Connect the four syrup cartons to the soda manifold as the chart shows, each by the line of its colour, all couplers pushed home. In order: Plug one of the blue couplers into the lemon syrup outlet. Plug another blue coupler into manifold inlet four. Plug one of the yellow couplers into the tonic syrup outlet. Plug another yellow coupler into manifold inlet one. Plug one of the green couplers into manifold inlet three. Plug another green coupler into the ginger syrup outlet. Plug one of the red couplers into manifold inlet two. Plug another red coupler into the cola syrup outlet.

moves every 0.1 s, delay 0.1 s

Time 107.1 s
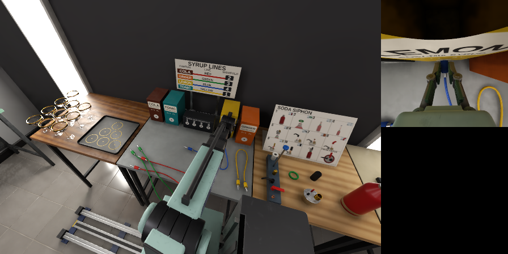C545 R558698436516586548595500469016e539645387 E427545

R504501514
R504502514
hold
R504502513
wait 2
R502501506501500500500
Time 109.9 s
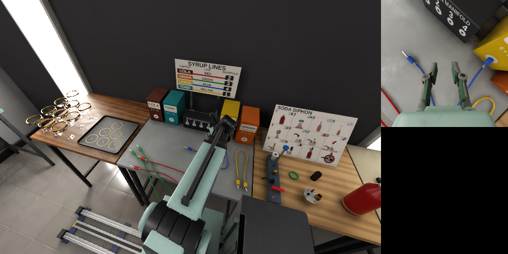C545 R529685418473585545585499553033e533634370 E427545

R455509480501458502500
R456513481501462502500
R463516486500471502500
R474517491500481501500
R484516496
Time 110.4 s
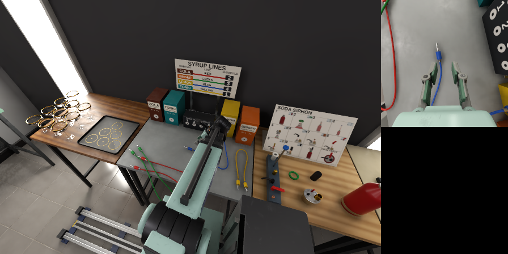C545 R510689410451584524542500591033e529638374 E427545

R492512499500496500500
R496508501
R498506501
hold
hold
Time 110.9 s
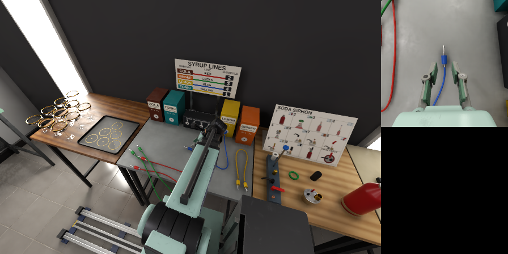C545 R506694409448584519534500594033e526642375 E427545

hold
hold
R495513501500499500500
R490526502
R488534503500498500500
R489533503500499500500
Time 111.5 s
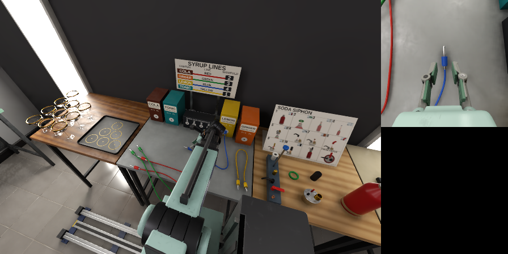C545 R504700410448584519534500594033e525646376 E427545

R492525503
R494517502
hold
hold
hold
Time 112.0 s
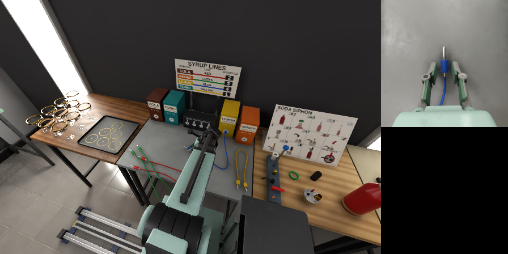C545 R501708410448583518533500594033e523654377 E427545

R500500500500500500467
hold
hold
hold
hold
hold
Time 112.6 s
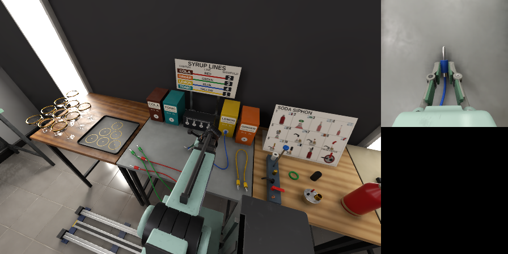C545 R501708410448583518533500594017e523654377 E427545

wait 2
R500490500
R501479501500501500500
R504472503500504500500
R507472505499510499500
R512476509499520498500
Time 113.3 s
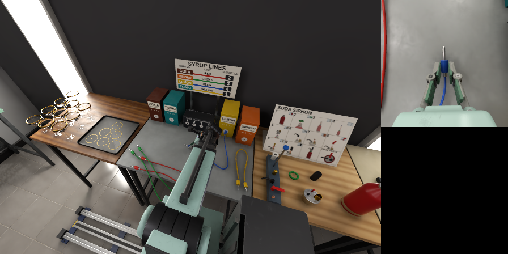C545 R501702411449584519535500594017e523650377 E427545

R516481511498531497500
R519487514498539497500
R520492514497543497500
R521496515497545496500
R521498514497545497500
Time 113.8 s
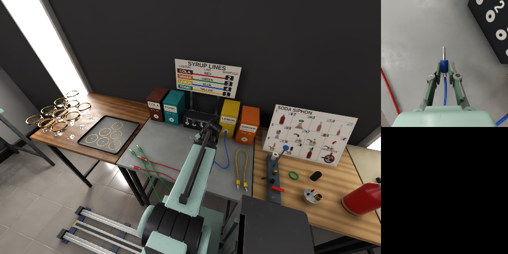C545 R509695416466587537575501566017e521642372 E427545

R521499515496545497500
R520500515496545498500
R520502517495546499500
R520503517496545499500
R518503518496539500500
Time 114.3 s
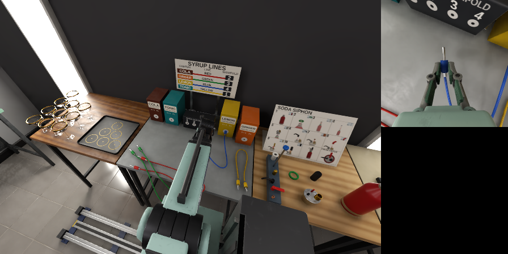C545 R517695423497590544600500506017e514640373 E427545

R515503517497532500500
R513505519498520500500
R512506521499511500500
R509506519
R507505515
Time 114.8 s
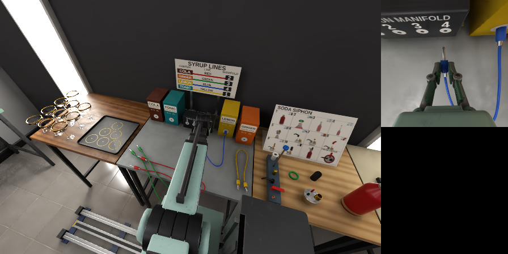C545 R524697431512591539595500470017e511641384 E427545

R504504509
R502502506
hold
hold
hold
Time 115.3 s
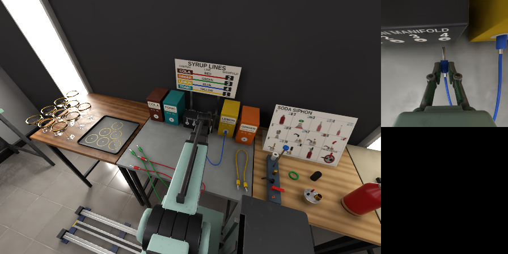C545 R525698434512591539595500470017e513643388 E427545

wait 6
R501500502
R502500504
R503500506
R504500506500501500500
R504500507
R504500507
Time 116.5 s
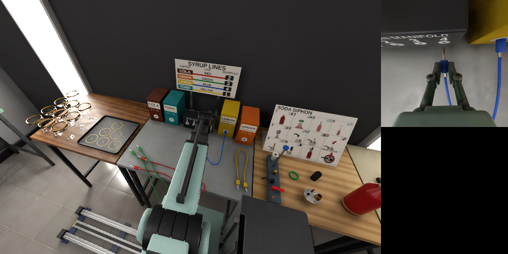C545 R526698436512591539595500469017e514643390 E427545

R503500507
R502500506
R502500507
R502500507
R503500509
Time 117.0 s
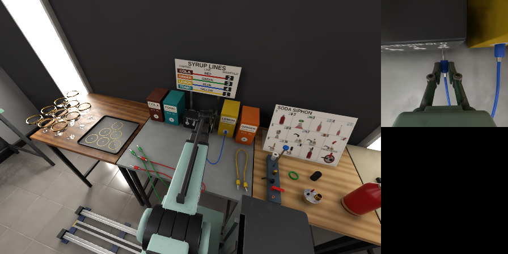C545 R527698439513591538595500469017e515643393 E427545

R503500508
R502500507
R503500508
R503500509
R503500510
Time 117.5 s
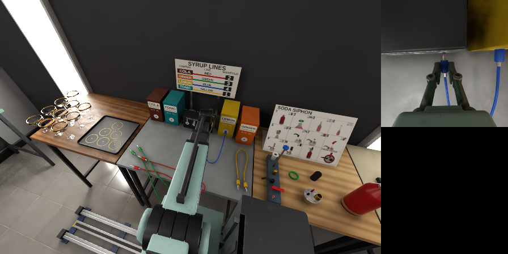C545 R528698442512592538595500469017e515643396 E427545

R503501510
R503501510
R504501512
R505501514
R505501515
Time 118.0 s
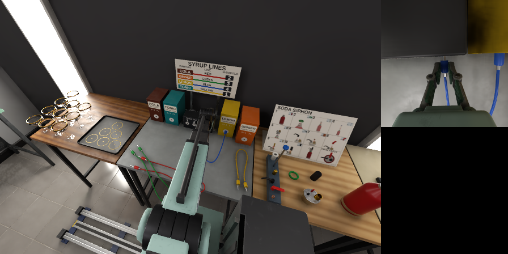C545 R529698444512592537595500469017e516642398 E427545

R505501514
R504501513
R504501513
hold
hold
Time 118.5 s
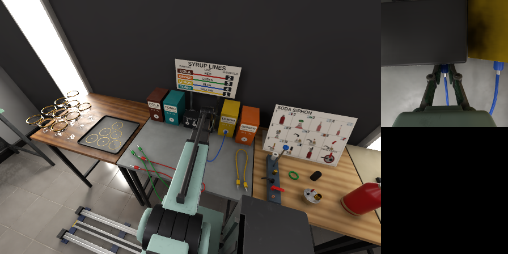C545 R529698446512592537595500469017e517643402 E427545

R502501506501500500500
R500501500500500500513
R500501499
hold
R499499497
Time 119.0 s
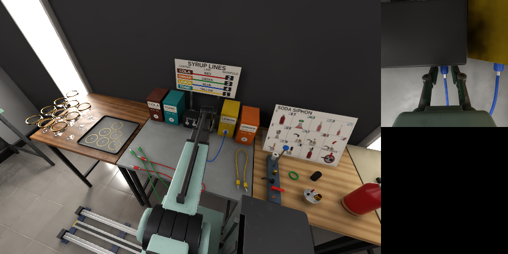C545 R529699445512593536595500469030e517642401 E427545

hold
hold
hold
hold
R499490497
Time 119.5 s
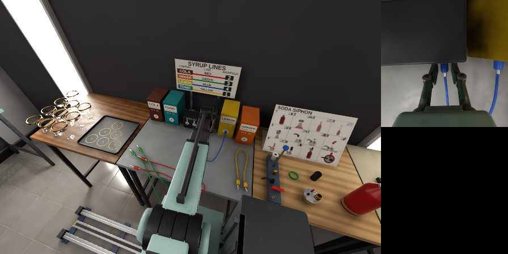C545 R529698445512592536595500469030e517642400 E427545

R499479492
R502469483500503500500
R506467474501509500500
R514471464501520499500
R520478456502531499500
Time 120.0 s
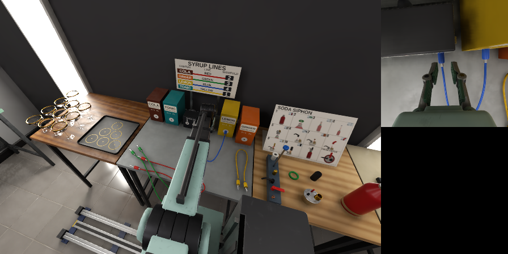C545 R530688439514592536593500464030e516635396 E427545

R525486453502539499500
R527493452502544498500
R527498454502546498500
R527501456501547497500
R526502458501548497500
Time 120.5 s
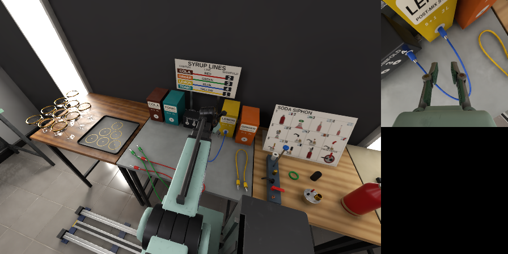C545 R541684419534591524557501418030e515630382 E427545

R525502459500548497500
R524502460500548497500
R523502460499547497500
R523502461499547497500
R522502461499547497500
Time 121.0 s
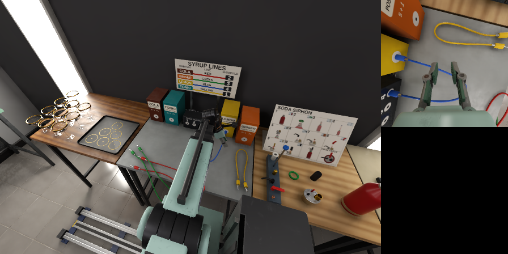C545 R551684402545589496491500400030e518632380 E427545

R522502461499548497500
R522502460498548497500
R523502460497547498500
R523502459497547498500
R523503458497547498500
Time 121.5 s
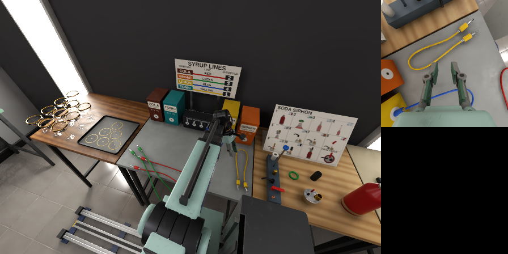C545 R561685385534587465429500430030e530634381 E427545

R524504456497547498500
R525507453497546499500
R525510452497544499500
R520513457498536500500
R514515467498526500500
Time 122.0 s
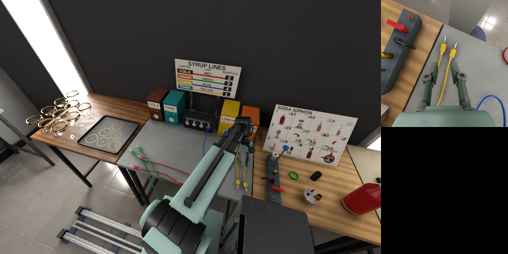C545 R571688365505585448401500490030e552637376 E427545

R508514479499514500500
R504513488
R502510494
R501507497
hold
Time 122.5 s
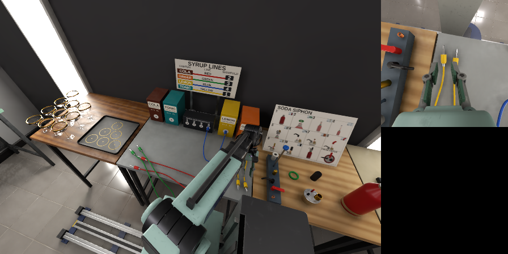C545 R574694358496585447400500507030e561642369 E427545

hold
hold
R501514496500502500500
R501527491500503500500
R501535488500503500500
R501532488
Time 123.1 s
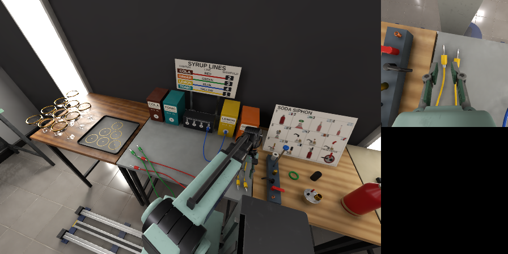C545 R574698356495585447400500509030e562646367 E427545

R500525491
R500517494
R500509497
hold
hold
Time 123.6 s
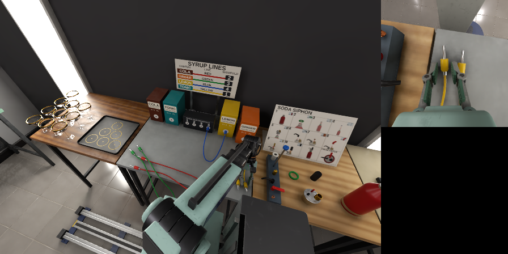C545 R575708353494585447401500510030e562654364 E427545

R500500500500500500470
hold
hold
hold
hold
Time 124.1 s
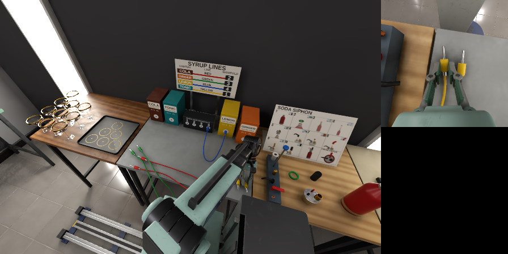C545 R575708352494585447401500510017e562654364 E427545

hold
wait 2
R499489500
R498477501
R492464506500496500500
R484456512501490500500
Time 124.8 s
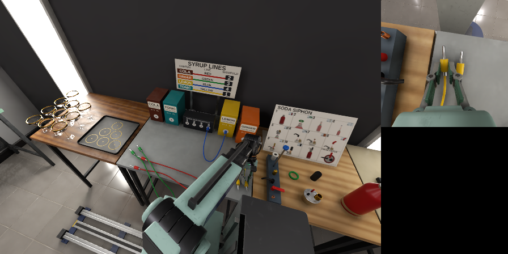C545 R574704353495585447401500510016e562651364 E427545

R472453522501482500500
R461453530501475500500
R453458537502469500500
R448463541502465501500
R446468542502461501500
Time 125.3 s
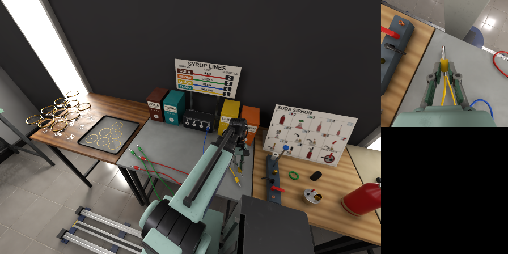C545 R560685364511586450402500478016e545635370 E427545

R444472544502459501500
R443476545502457502500
R442479546502456502500
R442483547502455503500
R441486547502454503500
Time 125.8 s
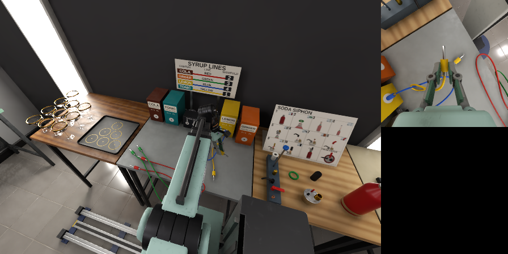C545 R537673383536587467433500426017e514625377 E427545

R441491547502454503500
R441495547501453504500
R441500547501453504500
R440504548500453504500
R439508548500453504500
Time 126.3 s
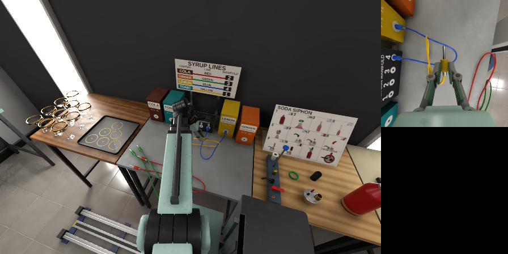C545 R512670402545589496493499400017e489621379 E427545

R439512549500453504500
R439517547500454504500
R439520547499456504500
R440523547499458503500
R441525547499459503500
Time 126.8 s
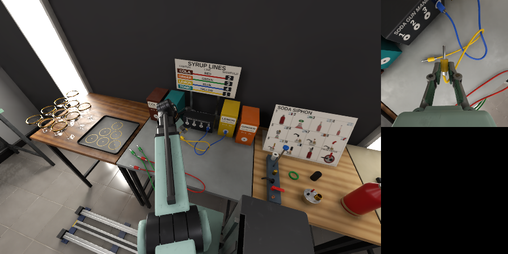C545 R486677423534591523557499418017e472624384 E427545

R444528547499462503500
R447529548498465502500
R453531548498469502500
R461531547499473501500
R475529540499482501500
